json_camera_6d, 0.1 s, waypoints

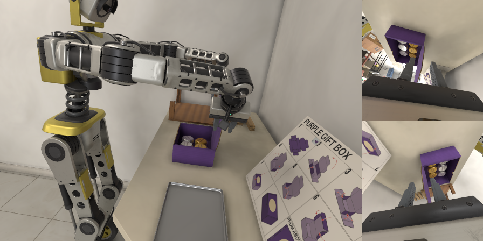R 137 23 743, -4 57 82, -99 -15 5, 38. L 178 -110 1106, -17 96 -24, 99 16 -6, 38. Base. Camera 1311, 10 -93 -35
{"right": {"position": [0.137, 0.023, 0.743], "rotation": [-0.153, 0.811, -0.564, -0.987, -0.150, 0.052], "gripper": 0.038}, "left": {"position": [0.178, -0.110, 1.106], "rotation": [0.014, 0.250, 0.968, 0.986, 0.157, -0.055], "gripper": 0.038}, "base": [0.000, 0.000, 0.000]}

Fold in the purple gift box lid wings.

{"right": {"position": [0.135, 0.035, 0.753], "rotation": [-0.150, 0.806, -0.573, -0.988, -0.146, 0.054], "gripper": 0.030}, "left": {"position": [0.177, -0.095, 1.105], "rotation": [0.015, 0.250, 0.968, 0.986, 0.158, -0.056], "gripper": 0.030}, "base": [0.000, 0.000, 0.000]}
